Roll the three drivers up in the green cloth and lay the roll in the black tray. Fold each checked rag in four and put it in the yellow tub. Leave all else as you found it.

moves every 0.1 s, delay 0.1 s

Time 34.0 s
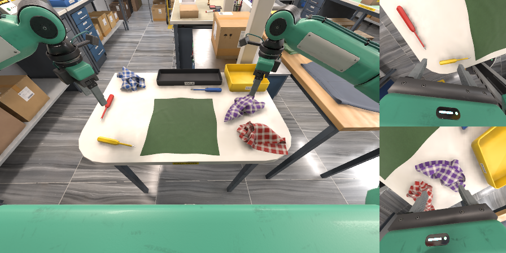C553 R567586370500600499542500591077e633552310 L424578341500600500577500437077e353544282 E500552

R482503525501494500497 L493510484499518500497
R484503523501494500500 L494509486500517500500
R485503522501494501497 L495509487500516500497
R487503520501494501500 L496509489500515500500
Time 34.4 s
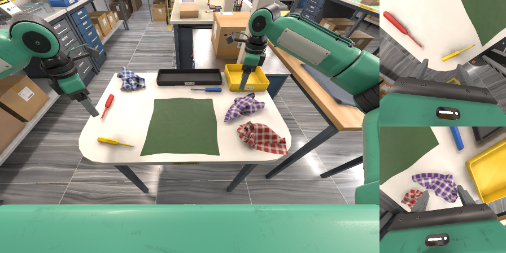C553 R560587381500600499533501594071e623552317 L421583335500600500558500419071e350547276 E500552

R488503518501495500500e481497512 L497509490500515500500e497501492
R489504515500495500500 L498508492500514500500
R491504512500496500495 L499508493500512500495
R492506512501496500500 L499510494500512500500
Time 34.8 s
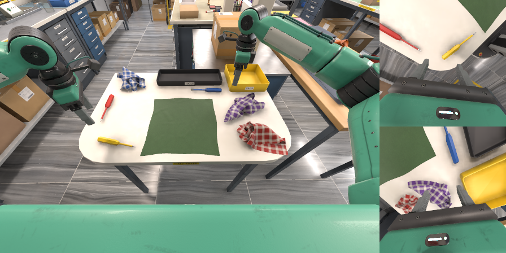C553 R554590389500600499526501597066e616552322 L419587332500600500540500408066e348548273 E500552

R491507512501495500500 L500510494500513500500
R491508511500495500500 L500511495500513501500
R491509511500495500495 L499512495500513501495
R492511512501495500500 L499512495500514500500
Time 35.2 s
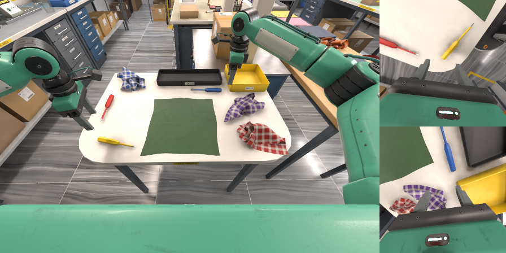C553 R550593394500600499519501598061e610553325 L419592330500600500522500402061e347550271 E500552

R492511511501495500500 L500512495500514500500
R492511510500496500500 L500512495500513500500
R493511509500496500496 L500512495500512500496
R494511509501496500500 L500511496500512500500
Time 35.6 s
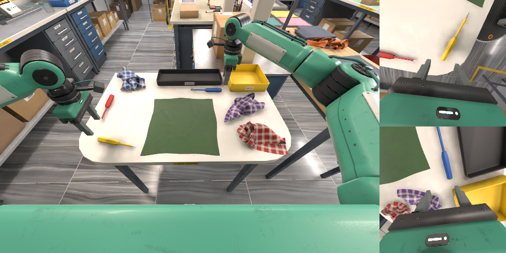C553 R547598399500600499512501599057e605555328 L418598328500600500502500400057e346551269 E500552

R494510508501496500500 L500511496500511500500
R494509507500496500500 L500510496500510500500
R495508506500497500495 L500508497501509500495
R496507505501497501500 L501507497500507500500
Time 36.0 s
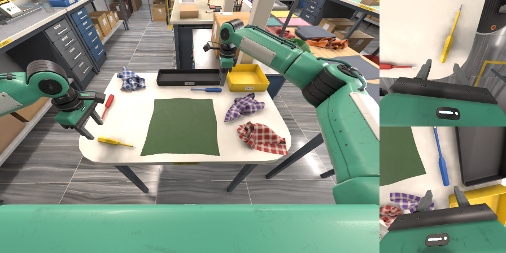C553 R544603403501600499506501600052e600557329 L418603327500600500486500401052e346553267 E500552

R498506503 L501506497500505500500
R498504502500499500500 L501503498500504500500
R499502501500499500500 L501501499
hold
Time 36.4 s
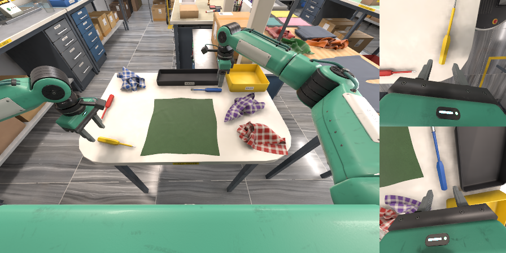C553 R542605405500600499503501600052e598558330 L418605326501600499478500402052e346553267 E500552

R501499499500500500497 L501499499500500501497
R501499499500500500497
R501499499
hold
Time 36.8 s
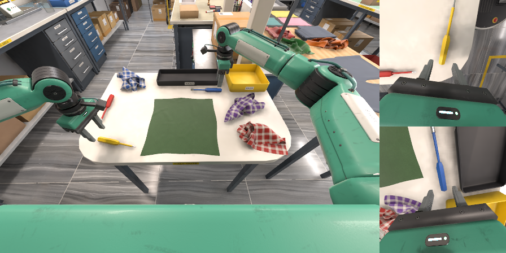C553 R542606405500600500503500600049e598558330 L418606326500600499478499402049e346553267 E500552

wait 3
R502499499 L502498499
hold
R502499499
hold
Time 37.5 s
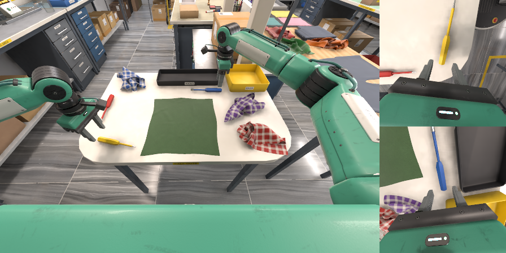C553 R543606405500600500503500600049e599558330 L418605326500600499478499402049e346553267 E500552

hold
R501502498 L501501498
R501505499 L501504498
R501509499 L501509499
R501512499500500500497 L502512499500500500497
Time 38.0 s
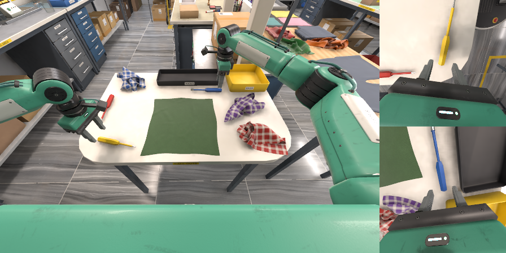C553 R543608405500600500503500600049e599559330 L419608326500600500478499402049e346554267 E500552

R501515499e498506500 L502515498
R501516500e496506501 L502516498
R501515500e497507500 L502515498
R500513499e497508500 L502513499
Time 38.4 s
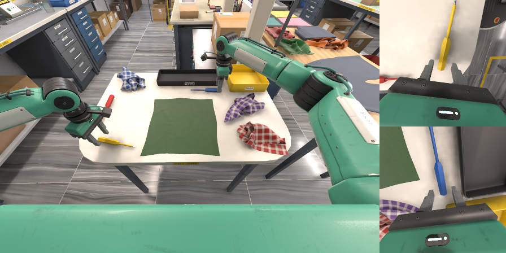C553 R543616405500600499503500600046e598562330 L419615326500600499478499402046e346555268 E500552

R500510499e497506500 L502510499
R500506499e497502501 L501506499
Re498500501 Le501499501
R502500499
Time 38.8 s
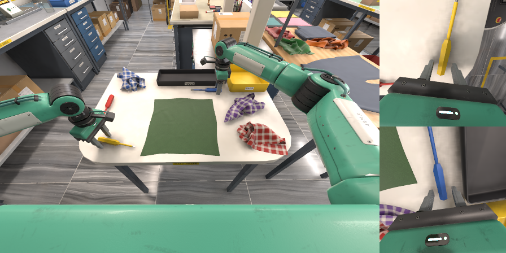C553 R543618405500600499503501600046e598563330 L419618326500600499478499402046e346556268 E500552

L501498499
hold
R500499499500500500495 L501499499501501500495
hold
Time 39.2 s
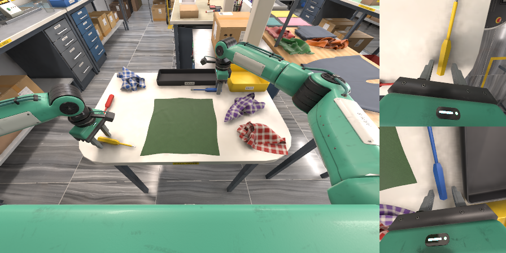C553 R543618405500600499503501600041e598563330 L419618326500600500478500403045e346555268 E500552

R501499499500500500495 L501499499500500500500
L501499499500500500495
R501499499500500500495 L501499499500500500500
L500499499500500500495
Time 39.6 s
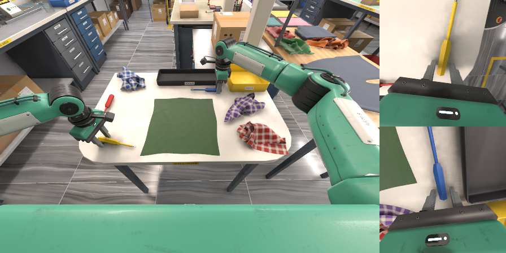C553 R543618405500600499503501600031e598563330 L419618325500600500477500403036e346555267 E500552

R501499499501500500495
L501499499500500500495
R501499499500500500495
L501499499500500500495
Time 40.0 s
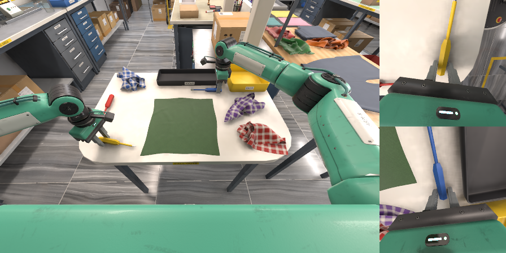C553 R543618405501600500503500600022e598563330 L419618326500600500478500403026e346555267 E500552

R500499499500500500495
L501499499500500500495
hold
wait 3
R501495498 L501494500
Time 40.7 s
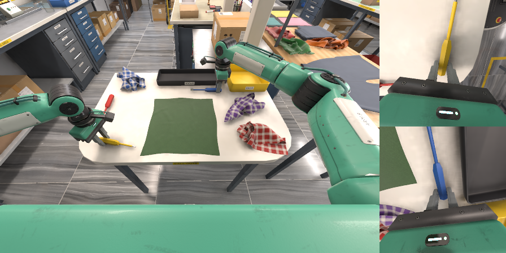C553 R543618405501600500503500600022e598563330 L419618325500600500478500403022e346555267 E500552

R500490497 L502488501
R499484496 L504482502
R498481495 L505479503
R498483494 L506480504
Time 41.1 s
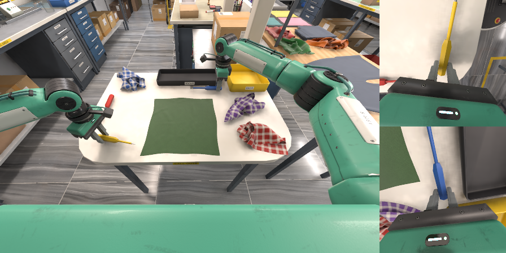C553 R542612404501600500503500600022e599560330 L420611327500600500477500403022e347554269 E500552

R497487493 L507485504
R495492491 L509492506500499500500
R492497487 L511496508
R489500481 L516499510500499500500
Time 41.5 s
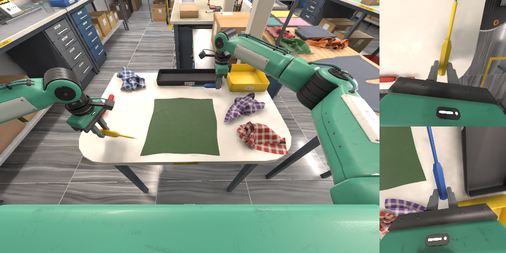C553 R540609401501600500503500600022e600559329 L424608329500600500478500402022e349553274 E500552

R486500476 L520499512500498500500
R483499473499499501500 L524499515501497500500
R481500470 L527499516501497500500e517498533
R480501467500499500500 L529499518500497500500e520498535
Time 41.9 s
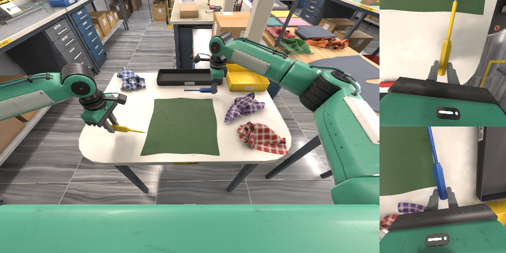C553 R532609390500600500502500600022e602561328 L433608336500600500482500402022e354553286 E500552

R480501466500499500500 L531498520500496500500e522499536
R481501468 L532499520501496500500e524500535
R481500469 L533499520501496500500e526500534
R483501472 L534499520500496500500e527500534
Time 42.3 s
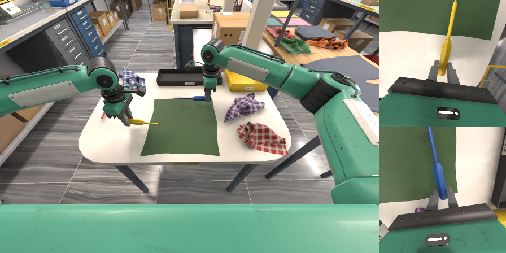C553 R523610376500600500501500600022e603563328 L447608344500600500488500401022e364553300 E500552

R485501476500499500500 L533499520500496500500
R489501481 L532499520501496499500
R492502486 L530499518501496499500
R496504491 L527499516500496500500
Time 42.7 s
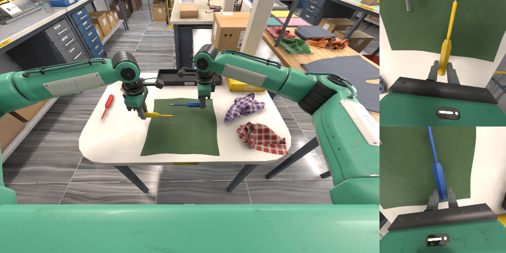C553 R518611368500600500501500600022e602564328 L460608353500600500494500400022e376553312 E500552

R498507495 L525499515500496500500
R499509497 L521499512
R499511497 L517498510501498500500
R499509497 L512498507
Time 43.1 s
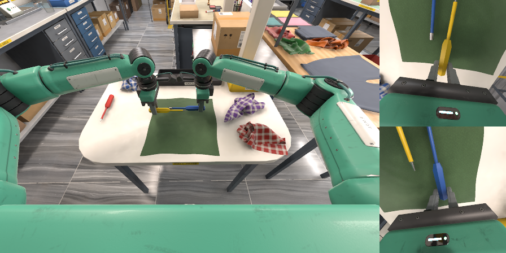C553 R517616367500600500501500600022e602566328 L469608358500600500498500400022e384554319 E500552

R500506498 L507499504500499500500
R500503499 L503499501
hold
hold
